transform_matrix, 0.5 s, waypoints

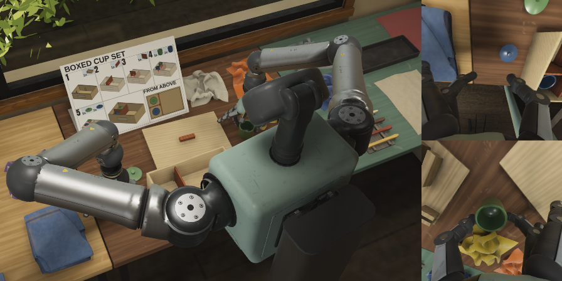R 525 -312 58, 0 1 -100, 80 61 1, 51, tips 0 -37 145, 23 99 132, 0 32 147, -23 89 140. L 437 256 146, 1 -1 -100, -13 -99 1, 55, tips 0 37 145, 23 -103 129, 0 -35 146, -23 -102 129. Base. Camera -416 562 1554, 50 -38 -78, -55 -84 5
right matrix: -0.606 0.796 0.002 0.525 0.796 0.605 0.010 -0.312 0.006 0.008 -1.000 0.058; gripper: 0.051; thumb: 0.000 -0.037 0.145; index: 0.023 0.099 0.132; middle: 0.000 0.032 0.147; ring: -0.023 0.089 0.140
left matrix: 0.991 -0.134 0.007 0.437 -0.134 -0.991 -0.009 0.256 0.008 0.008 -1.000 0.146; gripper: 0.055; thumb: 0.000 0.037 0.145; index: 0.023 -0.103 0.129; middle: 0.000 -0.035 0.146; ring: -0.023 -0.102 0.129
base: 0.000 0.000 0.000

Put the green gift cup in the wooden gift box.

right matrix: -0.606 0.796 0.002 0.525 0.796 0.606 0.010 -0.312 0.007 0.008 -1.000 0.073; gripper: 0.037; thumb: 0.000 -0.027 0.144; index: 0.023 0.100 0.131; middle: 0.000 0.019 0.144; ring: -0.023 0.090 0.140
left thumb: 0.000 0.038 0.145; middle: 0.000 -0.036 0.147
